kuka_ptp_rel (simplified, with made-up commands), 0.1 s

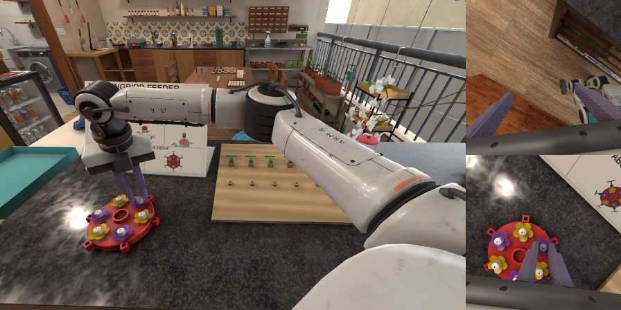R joints 95 18 -91 68 -91 90 -118, 584 -108 57, 10 -2 -99, -22 -98 0, 20. L joints 0 128 18 97 131 -100 17, 352 408 278, 0 0 -100, 0 -100 0, 128. Torso joints 370. Base. Head -40 34. Camera 138 -57 438, 63 -53 -56, -65 -76 0

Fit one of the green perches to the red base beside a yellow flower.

R: PTP_REL {A1 0.80, A2 1.86, A3 0.30, A4 2.63, A5 0.01, A6 0.36, A7 1.75}
R: GRIP(27.9)
